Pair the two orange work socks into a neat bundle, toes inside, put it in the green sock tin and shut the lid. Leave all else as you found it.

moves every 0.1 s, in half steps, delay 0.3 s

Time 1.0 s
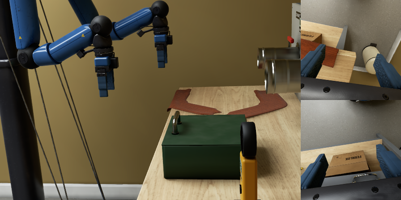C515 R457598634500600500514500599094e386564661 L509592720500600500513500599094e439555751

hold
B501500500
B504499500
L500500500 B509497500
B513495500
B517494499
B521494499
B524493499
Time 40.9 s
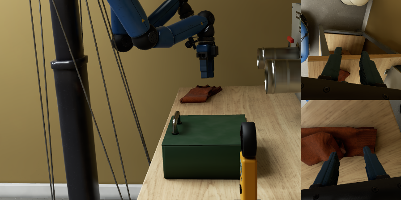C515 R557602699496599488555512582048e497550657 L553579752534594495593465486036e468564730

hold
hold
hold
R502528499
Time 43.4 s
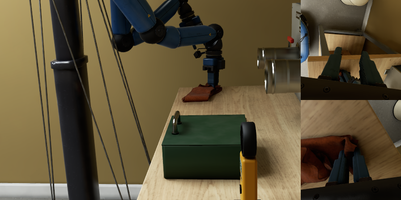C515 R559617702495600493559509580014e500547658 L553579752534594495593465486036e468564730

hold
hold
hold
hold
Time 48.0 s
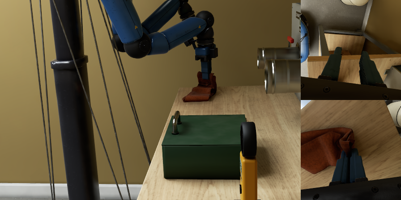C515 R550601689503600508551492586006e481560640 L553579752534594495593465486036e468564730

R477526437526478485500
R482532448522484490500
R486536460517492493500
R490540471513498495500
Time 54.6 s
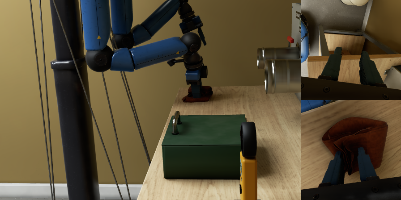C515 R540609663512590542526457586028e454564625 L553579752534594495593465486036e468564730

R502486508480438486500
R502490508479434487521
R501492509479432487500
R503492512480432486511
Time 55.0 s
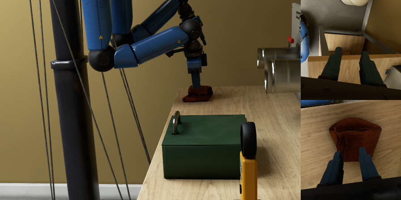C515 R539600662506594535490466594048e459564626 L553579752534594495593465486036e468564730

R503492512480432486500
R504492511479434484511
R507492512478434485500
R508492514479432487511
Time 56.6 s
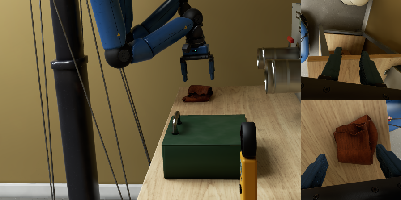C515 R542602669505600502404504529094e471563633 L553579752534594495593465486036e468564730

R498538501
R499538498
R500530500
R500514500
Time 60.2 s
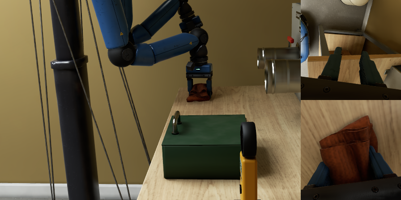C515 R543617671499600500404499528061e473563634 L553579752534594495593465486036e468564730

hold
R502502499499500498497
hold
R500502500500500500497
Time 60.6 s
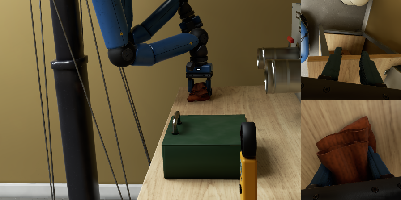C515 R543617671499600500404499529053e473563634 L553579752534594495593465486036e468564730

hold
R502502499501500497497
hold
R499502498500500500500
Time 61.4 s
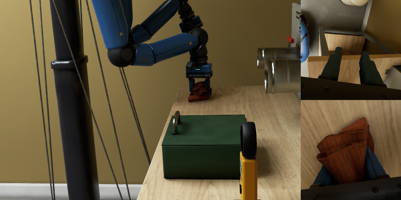C515 R543617671500600500404500529045e472563634 L553579752534594495593465486036e468564730

R500502500499500498497
hold
R502502499500500500497
hold
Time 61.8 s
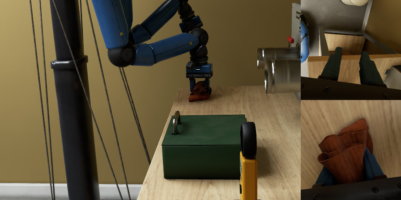C515 R543617671500600500404500529040e472563634 L553579752534594495593465486036e468564730

R500502500500500500497
hold
R499502498499500498497
hold
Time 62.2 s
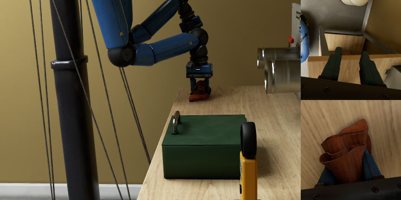C515 R543617671500600500404500529036e473563634 L553579752534594495593465486036e468564730

R500502500500500500497
hold
R502502499500500500497
hold
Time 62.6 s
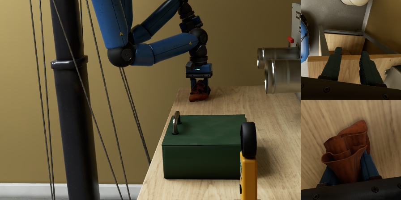C515 R543617671500600500404500529031e472563634 L553579752534594495593465486036e468564730

R502502499500500500497
hold
R499502498500500500497
hold
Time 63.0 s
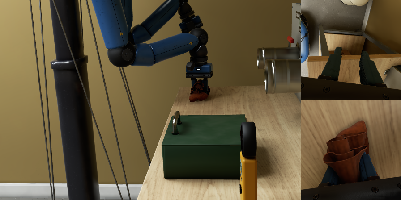C515 R543617671500600500404500529028e473563634 L553579752534594495593465486036e468564730

hold
hold
R501466497501500497500
R500430496
R496420486501506495497
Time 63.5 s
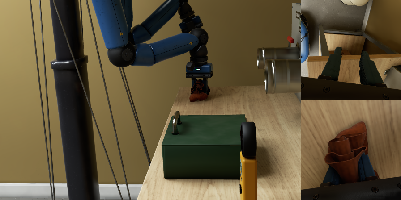C515 R543617671500600500404500529026e472563634 L553579752534594495593465486036e468564730

R492428474503516494500
R489442465505534493500
R487456457507552492500
R487464450508558491497
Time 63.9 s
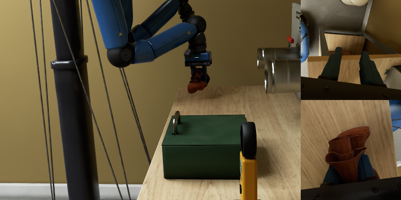C515 R542600667505600502408504538024e471563632 L553579752534594495593465486036e468564730

R486468443507558489500
R485472442506558490500
R484472440507558492500
R484470440507558492497
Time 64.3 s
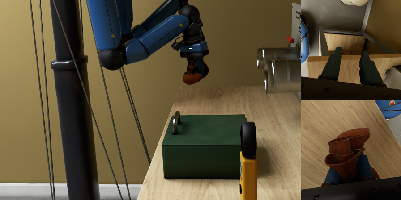C515 R539592655514599504433506574022e462564628 L553579752534594495593465486036e468564730

R484470440506558490500
R484472440506558490500
R484472440507558492500
R484470440508558491497
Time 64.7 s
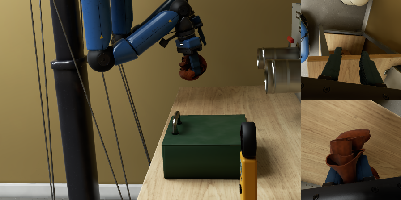C515 R536586644521598502467505594021e453564625 L553579752534594495593465486036e468564730

R483472443506552490500
R489484465503532494500
hold
hold
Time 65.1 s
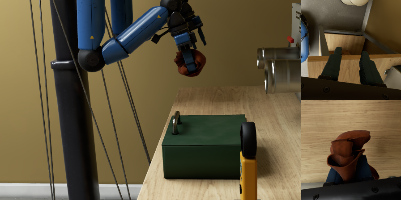C515 R531579630529596496513500599019e446563625 L553579752534594495593465486036e468564730

R501500502498500501500
hold
hold
hold
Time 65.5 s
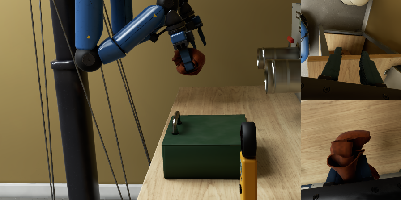C515 R531579629529596496515500599019e446563625 L553579752534594495593465486036e468564730

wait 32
B500499500
B500495500
B499491500
B498486500
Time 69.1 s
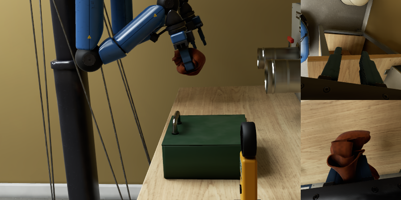C515 R531579629529596495515500599019e446563625 L553579752534594495593465486036e468564730

B498481500
B498476500
B497473500
B497469499
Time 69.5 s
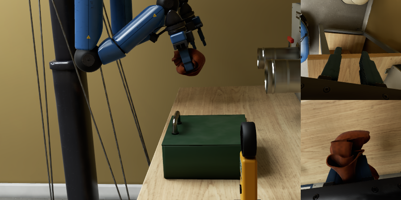C515 R530579624529596495515501599019e444563619 L552579747534594494593465486036e467564725

B497465499
B496462500
B496459500
B496455499
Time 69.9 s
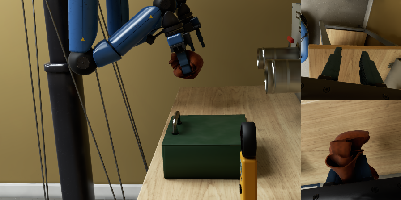C515 R527579610529596495515501599019e441563606 L548579733534594494593465486036e464564711

B495452499
B495450500
B495448500
B495446500
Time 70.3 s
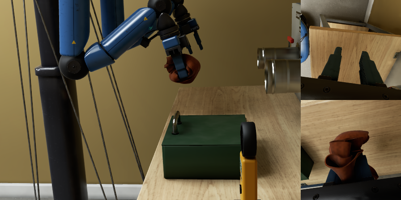C515 R522579594529596495515501599019e436563586 L544579717534594494593465486036e459564692

B494444499
B494443499
B494442499
B495442500
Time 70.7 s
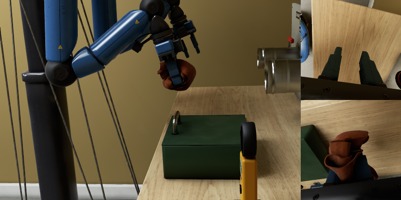C515 R516579571529596495515500599019e430563563 L538579693534594495593465486036e453564669

B495442500
B494442499
B494443499
R500498500 B494444500
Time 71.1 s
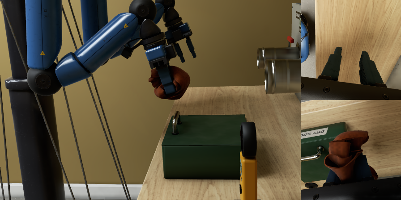C515 R510579545529596495515500599019e423563538 L532579668534594495593465486036e447564643

B495446500
B495447499
B495449499
B495451500
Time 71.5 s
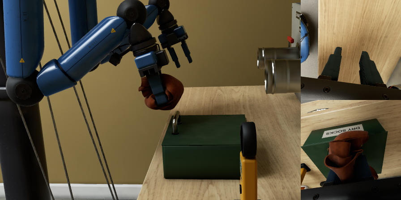C515 R502579517529596495515500599019e417563514 L525579640534594495593465486036e440564619

B496455500
B496458499
B496461499
B496464500
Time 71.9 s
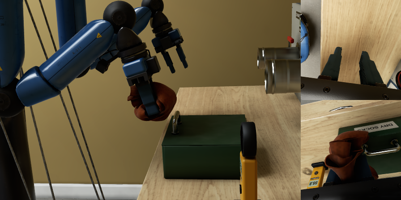C515 R497579496529596495515500599019e411563492 L520579618534594495593465485036e435564598

B497468500
B497471500
B498475500
B498480500
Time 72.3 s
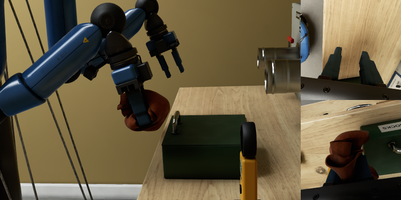C515 R493579482529596495516500599019e407563477 L516579604534594494593465485036e431564582

B498485500
B499490500
B500494500
hold
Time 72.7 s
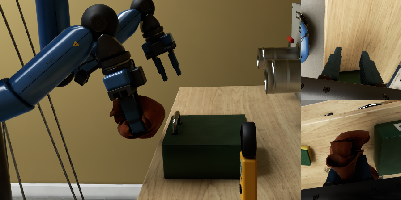C515 R490579471529596495516500599019e405563468 L513579594534594495593465485036e428564573

hold
hold
hold
hold
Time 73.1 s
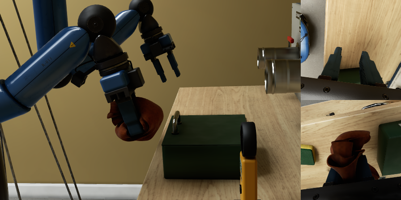C515 R490579470529596495516500599019e404563466 L513579592534594494593465485036e428564571

hold
hold
hold
hold
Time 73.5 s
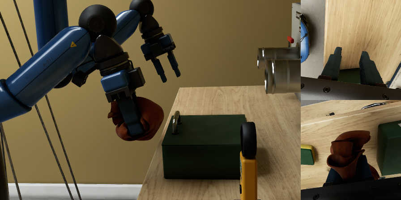C515 R490579470529596495516500599019e404563466 L513579592534594494593465485036e428564571

hold
hold
hold
hold
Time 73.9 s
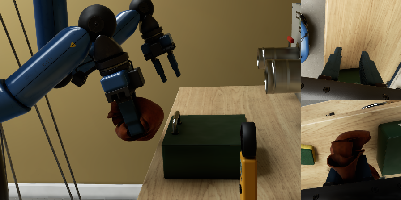C515 R490579470529596495516500599019e404563466 L513579592534594494593465485036e428564571

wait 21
L495498456499500498500
L492498412500500496500
L490498397
L489496395500500496500
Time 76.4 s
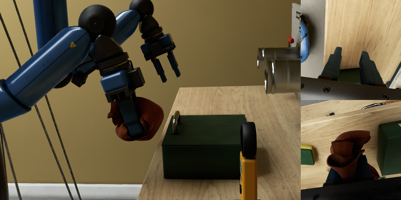C515 R490579470529596495516500599019e404563466 L513579589535594494592465485036e426564571

L489496395
L490498397498502497500
L493498397497502495500
L493498397497500495500
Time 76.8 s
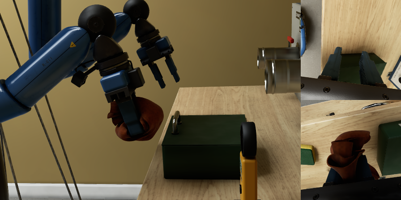C515 R490579469529596495516500599019e404563466 L510579566537593495591462485036e419563575

L492498396498500497500
L491498394498502497500
L491498394498502497500
L491498403498500497500
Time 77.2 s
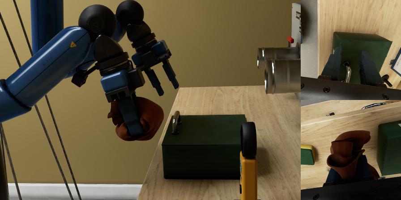C515 R490579470529596495516500599019e404563466 L508578541541591494590459485036e423563579

L495498440
L498498480
hold
hold
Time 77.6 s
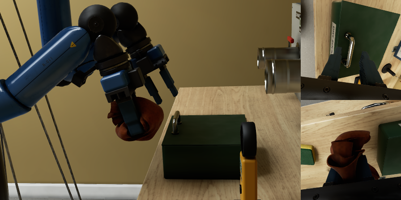C515 R490579469529596495516500599019e404563466 L507578524543590494589457485036e431564576

hold
hold
L511524498
L521546497
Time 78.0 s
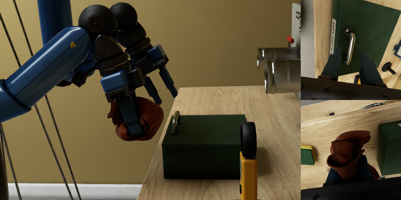C515 R490579470529596495516500599019e404563466 L507578524543590493589457485036e431564576

L523548496
L520540498
L515536498
L512530497
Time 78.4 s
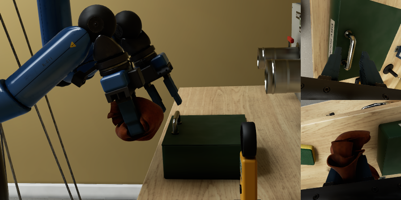C515 R490579470529596495516500599019e404563466 L511587524542590493589457485036e431564577

L508518498
hold
hold
L500498500500500500464
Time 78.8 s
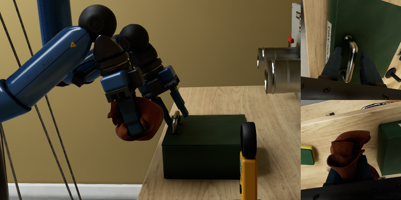C515 R490579470529596495516500599019e404563466 L514592523543590493589457485036e431564576

hold
hold
hold
hold
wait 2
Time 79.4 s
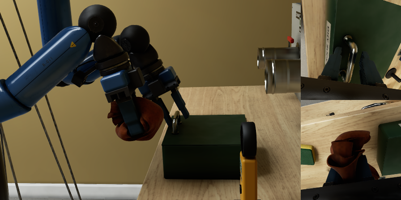C515 R490579470529596495516500599019e404563466 L514592523543590493589457485019e431564576

hold
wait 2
L503480501
L511458498
L523436496
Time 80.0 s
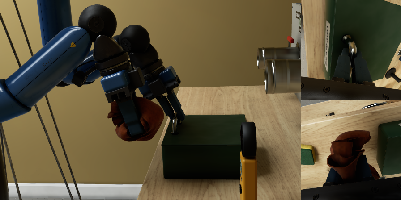C515 R490579470529596495516500599019e404563466 L514592523543590493589457485011e431564576

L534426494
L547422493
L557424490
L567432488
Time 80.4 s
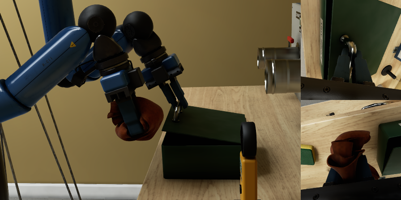C515 R490579470529596495516500599019e404563466 L518580523542591493589458485012e438564570

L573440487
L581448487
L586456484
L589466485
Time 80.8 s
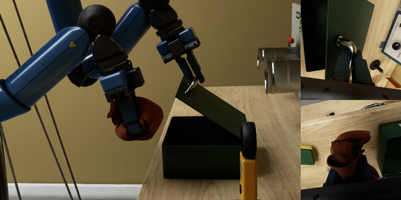C515 R490579470529596495516500599019e404563466 L533563520542591493589458484012e454561560

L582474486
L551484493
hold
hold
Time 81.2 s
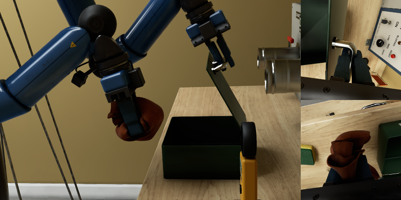C515 R490579469529596495516500599019e404563466 L550557517542591493589458485011e471554552

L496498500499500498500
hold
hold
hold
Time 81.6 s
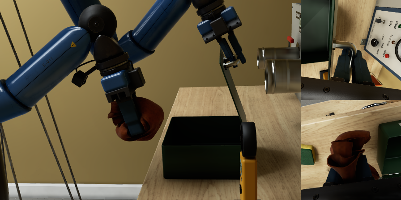C515 R490579470529596495516500599019e404563466 L551556517543590493589457485011e472553552

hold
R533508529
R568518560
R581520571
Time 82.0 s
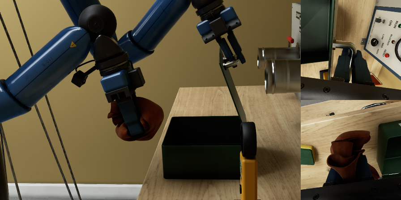C515 R491580470529596495516500599019e404563466 L551556517543590493589457485011e472553552

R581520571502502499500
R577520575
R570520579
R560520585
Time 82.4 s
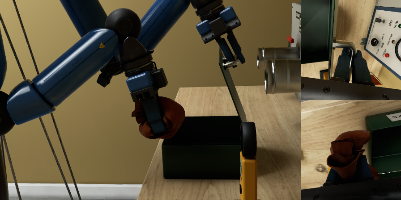C515 R506584484529596495516500599019e421564468 L551556517543590493589457485011e472553552

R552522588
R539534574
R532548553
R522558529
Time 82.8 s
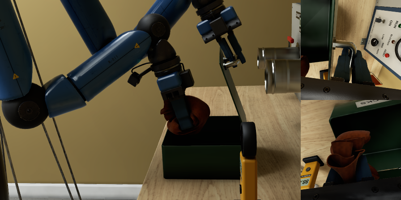C515 R521589504529596495516500599019e435562475 L551556517543590493589457485011e472553552

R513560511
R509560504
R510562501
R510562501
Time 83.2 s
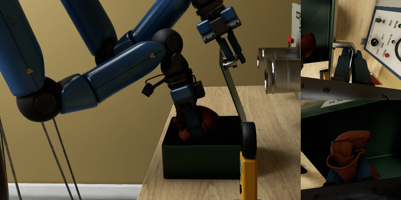C515 R526602510529596495516500599019e439561478 L551556517543590493589457485011e472553552

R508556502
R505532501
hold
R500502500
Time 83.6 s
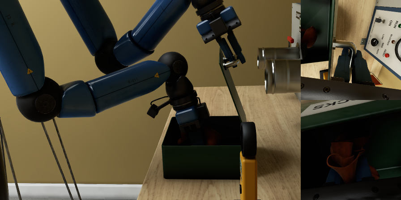C515 R528614510529596495516500599019e439561478 L551556517543590493589457485011e472553552

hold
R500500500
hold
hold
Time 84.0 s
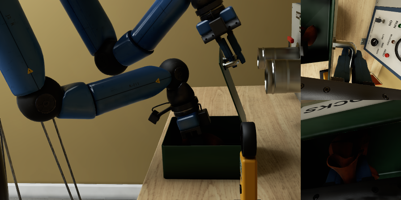C515 R528615510529596496516500599019e439561478 L551556517543590493589456485011e472553552

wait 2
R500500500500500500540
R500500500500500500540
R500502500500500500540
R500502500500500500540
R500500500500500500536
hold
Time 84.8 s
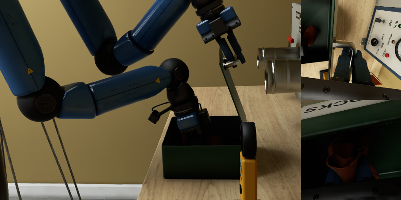C515 R528615510529596496516500599035e439561478 L551556517543590493589456485011e472553552

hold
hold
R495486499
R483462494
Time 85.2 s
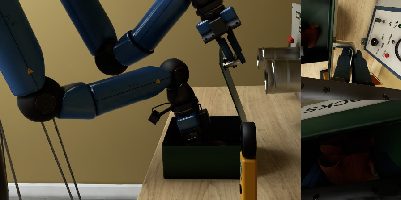C515 R528615510529596496516499599078e439561478 L551556517543590493589457485011e472553552

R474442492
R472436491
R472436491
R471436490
